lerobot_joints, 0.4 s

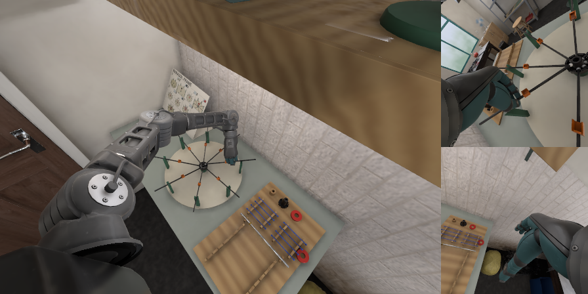R joints 111 36 -80 135 -99 99 -83, 361 -49 1301, 0 0 -100, 100 0 0, 96, tips 15 -12 123, 21 106 124, 4 106 125, -13 107 122. L joints 39 63 -56 56 -65 86 34, 447 514 897, 22 -12 -97, 50 87 1, 0, tips 15 -39 124, 23 -54 125, 6 -54 125, -11 -43 56. Torso joints 482. Base. Camera 190 70 1640, 25 58 -78, 92 -40 0
{"right_j1.pos": 111.4, "right_j2.pos": 35.7, "right_j3.pos": -80.1, "right_j4.pos": 134.9, "right_j5.pos": -98.5, "right_j6.pos": 99.3, "right_j7.pos": -82.6, "right_grip.pos": 100, "right_thumb_x.pos": 15.0, "right_thumb_y.pos": -12.1, "right_thumb_z.pos": 123.1, "right_index_x.pos": 21.1, "right_index_y.pos": 105.7, "right_index_z.pos": 124.2, "right_middle_x.pos": 4.0, "right_middle_y.pos": 106.3, "right_middle_z.pos": 125.3, "right_ring_x.pos": -12.5, "right_ring_y.pos": 106.7, "right_ring_z.pos": 121.6, "left_j1.pos": 38.5, "left_j2.pos": 62.8, "left_j3.pos": -55.9, "left_j4.pos": 55.5, "left_j5.pos": -64.8, "left_j6.pos": 85.8, "left_j7.pos": 34.3, "left_grip.pos": 0, "left_thumb_x.pos": 14.8, "left_thumb_y.pos": -39.1, "left_thumb_z.pos": 124.3, "left_index_x.pos": 23.1, "left_index_y.pos": -54.2, "left_index_z.pos": 125.0, "left_middle_x.pos": 5.8, "left_middle_y.pos": -53.6, "left_middle_z.pos": 125.1, "left_ring_x.pos": -10.8, "left_ring_y.pos": -43.3, "left_ring_z.pos": 56.0, "t1.pos": 481.7, "forward.pos": 0.0, "left.pos": 0.0, "turn_left.pos": 0.0}

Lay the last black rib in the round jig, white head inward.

{"right_j1.pos": 111.4, "right_j2.pos": 35.7, "right_j3.pos": -80.1, "right_j4.pos": 134.9, "right_j5.pos": -98.5, "right_j6.pos": 99.3, "right_j7.pos": -82.6, "right_grip.pos": 100, "right_thumb_x.pos": 14.9, "right_thumb_y.pos": -12.0, "right_thumb_z.pos": 123.1, "right_index_x.pos": 21.1, "right_index_y.pos": 105.6, "right_index_z.pos": 124.3, "right_middle_x.pos": 3.9, "right_middle_y.pos": 106.3, "right_middle_z.pos": 125.3, "right_ring_x.pos": -12.6, "right_ring_y.pos": 106.7, "right_ring_z.pos": 121.6, "left_j1.pos": 38.3, "left_j2.pos": 60.9, "left_j3.pos": -56.4, "left_j4.pos": 53.0, "left_j5.pos": -65.6, "left_j6.pos": 85.1, "left_j7.pos": 33.0, "left_grip.pos": 0, "left_thumb_x.pos": 15.6, "left_thumb_y.pos": -48.6, "left_thumb_z.pos": 121.3, "left_index_x.pos": 22.6, "left_index_y.pos": -50.4, "left_index_z.pos": 123.5, "left_middle_x.pos": 6.3, "left_middle_y.pos": -49.3, "left_middle_z.pos": 123.5, "left_ring_x.pos": -10.8, "left_ring_y.pos": -43.4, "left_ring_z.pos": 56.0, "t1.pos": 481.7, "forward.pos": 0.0, "left.pos": 0.0, "turn_left.pos": 0.0}
